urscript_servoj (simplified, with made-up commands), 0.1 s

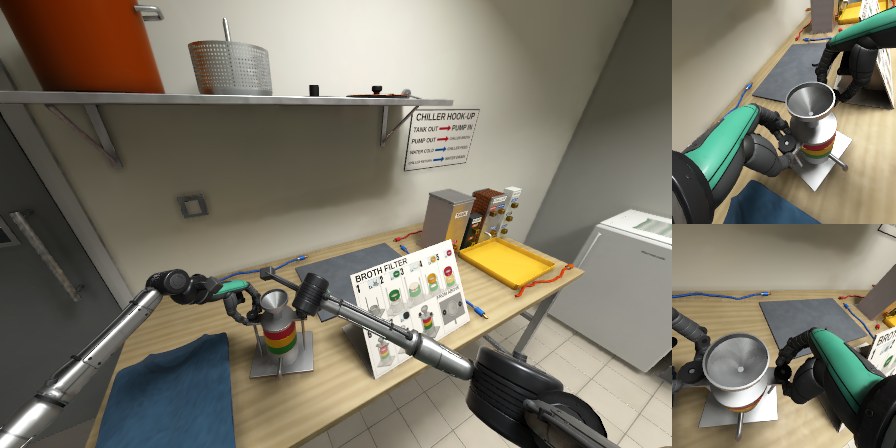R joints 46 15 -62 90 12 -77 90, 542 34 192, 15 33 -93, 92 -39 1, 20, tips -2 28 121, 23 56 121, 8 70 126, -10 43 56, -22 42 50. L joints 33 36 -29 85 67 -64 -3, 538 167 189, -15 -31 -94, -89 45 -1, 27, tips 12 -28 124, 25 -69 126, 6 -70 126, -10 -43 56, -22 -42 51. Torso joints 444. Base. Camera 91 -10 683, 88 -11 -46, -12 -99 0
right: servoj([0.8087, 0.2679, -1.0817, 1.5650, 0.2057, -1.3391, 1.5768])
right: rq_move(202)
right: set_thumb([-0.002, 0.028, 0.121])
right: set_index([0.023, 0.056, 0.121])
right: set_middle([0.008, 0.070, 0.126])
right: set_ring([-0.010, 0.043, 0.056])
right: set_little([-0.022, 0.042, 0.050])
left: servoj([0.5794, 0.6213, -0.5054, 1.4786, 1.1672, -1.1248, -0.0523])
left: rq_move(184)
left: set_thumb([0.012, -0.028, 0.124])
left: set_index([0.025, -0.069, 0.126])
left: set_middle([0.006, -0.070, 0.126])
left: set_ring([-0.010, -0.043, 0.056])
left: set_little([-0.022, -0.042, 0.051])
set_torso([0.444])
set_base([0.000, 0.000, 0.0000])

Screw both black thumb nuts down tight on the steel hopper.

right: servoj([0.8239, 0.3470, -1.0761, 1.5735, 0.3747, -1.1691, 1.3274])
right: rq_move(159)
right: set_thumb([0.010, 0.021, 0.124])
right: set_index([0.024, 0.073, 0.125])
right: set_middle([0.008, 0.073, 0.126])
right: set_ring([-0.010, 0.042, 0.061])
right: set_little([-0.021, 0.040, 0.053])
left: servoj([0.5807, 0.6180, -0.5090, 1.4782, 1.1548, -1.1213, -0.0413])
left: rq_move(157)
left: set_thumb([0.013, -0.022, 0.124])
left: set_index([0.025, -0.073, 0.126])
left: set_middle([0.006, -0.074, 0.125])
left: set_ring([-0.010, -0.042, 0.060])
left: set_little([-0.021, -0.040, 0.054])
set_base([0.000, 0.000, -0.0001])
